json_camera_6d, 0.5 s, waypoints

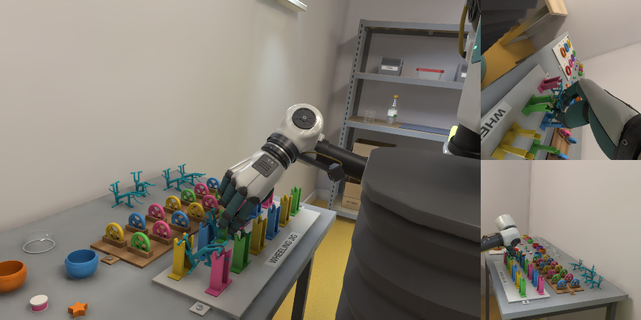R -16 114 636, -53 79 30, -36 11 -93, 1, tips 15 37 124, 23 52 125, 6 54 125, -10 43 56, -22 42 51. Base. Camera 359, 10 -96 -26
{"arm": {"position": [-0.016, 0.114, 0.636], "rotation": [0.767, 0.600, -0.228, -0.363, 0.112, -0.925], "gripper": 0.001, "thumb": [0.015, 0.037, 0.124], "index": [0.023, 0.052, 0.125], "middle": [0.006, 0.054, 0.125], "ring": [-0.010, 0.043, 0.056], "little": [-0.022, 0.042, 0.051]}, "base": [0.000, 0.000, 0.000]}

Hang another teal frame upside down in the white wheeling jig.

{"arm": {"position": [-0.020, 0.139, 0.643], "rotation": [0.766, 0.601, -0.227, -0.363, 0.113, -0.925], "gripper": 0.000, "thumb": [0.014, 0.036, 0.124], "index": [0.024, 0.053, 0.125], "middle": [0.006, 0.055, 0.125], "ring": [-0.010, 0.043, 0.056], "little": [-0.021, 0.042, 0.051]}, "base": [0.000, 0.000, 0.000]}
